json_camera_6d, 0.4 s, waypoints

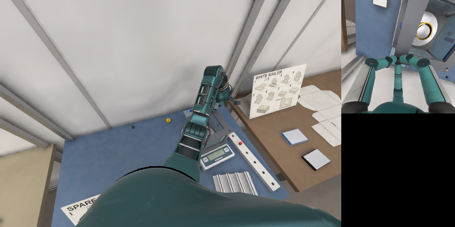R 243 -36 740, -1 58 81, -99 11 -10, 10, tips 0 -12 152, 11 6 152, -13 7 151. Base. Camera 781, 0 -59 -81
{"arm": {"position": [0.243, -0.036, 0.740], "rotation": [0.148, 0.805, -0.574, -0.989, 0.112, -0.098], "gripper": 0.010, "thumb": [0.000, -0.012, 0.152], "index": [0.011, 0.006, 0.152], "middle": [-0.013, 0.007, 0.151]}, "base": [0.000, 0.000, 0.000]}

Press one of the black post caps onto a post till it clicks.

{"arm": {"position": [0.244, -0.036, 0.741], "rotation": [0.148, 0.805, -0.574, -0.989, 0.112, -0.098], "gripper": 0.000, "thumb": [-0.001, 0.002, 0.144], "index": [-0.008, -0.005, 0.139], "middle": [0.007, -0.004, 0.139]}, "base": [0.000, 0.000, 0.000]}
